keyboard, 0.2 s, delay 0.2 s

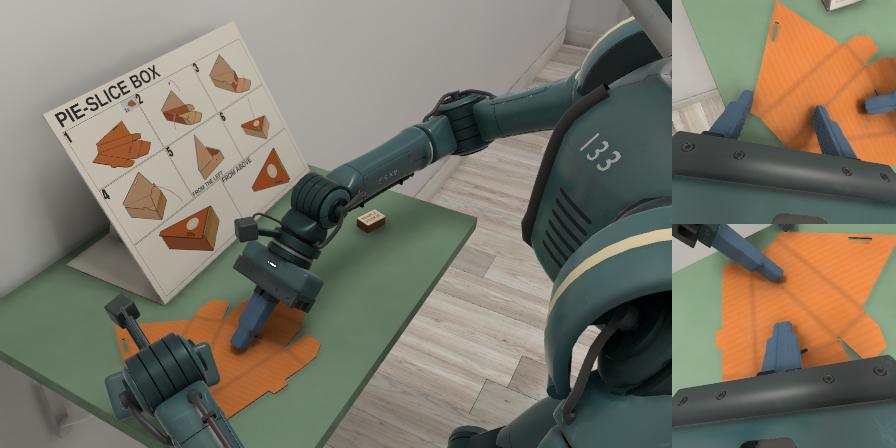R -115 618 600, -48 71 -51, -73 -1 68, 0. L -203 618 523, -25 76 59, 90 -4 44, 71. Base. Camera 635, 1 58 81, 100 -1 0

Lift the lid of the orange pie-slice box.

L> d2 r7 e1 x1
